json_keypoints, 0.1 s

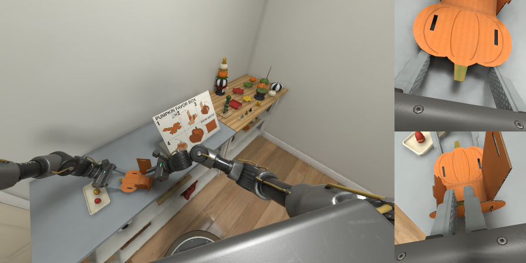R 472 144 106, 18 80 -57, 97 -22 0, 11. L 509 304 21, -15 -64 -75, -97 23 0, 73. Base. Camera 128 -19 717, 67 -16 -72, -23 -97 0
{"right": {"points": [449.7, 47.4, 174.5, 456.6, 147.1, 106.4, 487.0, 140.2, 106.4]}, "left": {"points": [527.2, 380.3, 111.7, 463.7, 314.4, 21.3, 553.8, 293.0, 21.0]}, "base": [0.0, 0.0, 0.000]}

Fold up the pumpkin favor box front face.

{"right": {"points": [453.1, 61.4, 182.7, 459.9, 155.3, 106.9, 487.9, 148.9, 106.9]}, "left": {"points": [525.8, 373.7, 128.4, 463.8, 307.4, 38.0, 550.9, 286.6, 37.8]}}
